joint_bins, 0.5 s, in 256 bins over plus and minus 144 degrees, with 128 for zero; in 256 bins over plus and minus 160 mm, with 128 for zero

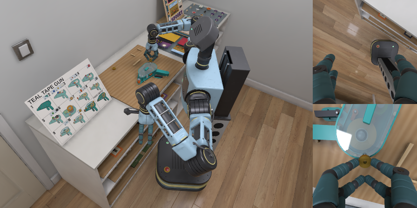R joints 73 107 -78 123 -88 84 -154, 320 -444 80, 0 0 -100, 99 -16 0, 18, tips 19 -17 130, 19 17 131, -19 6 127, -19 -6 127. L joints 168 85 -131 127 -61 115 -44, 302 329 274, 0 0 -100, 0 -100 0, 112, tips 19 66 131, 19 -66 131, -19 -66 131, -19 66 131. Torso joints 624. Base. Camera 278 882 1064, -1 -66 -75, -100 -5 6

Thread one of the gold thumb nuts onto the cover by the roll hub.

128 128 128 128 128 128 129 7 128 128 128 128 128 128 128 128 128 128 128 128 128 128 128 128 128 128 128 255 128 128 128 128 128 128 128 128 128 128 128 128 128 128 128 128
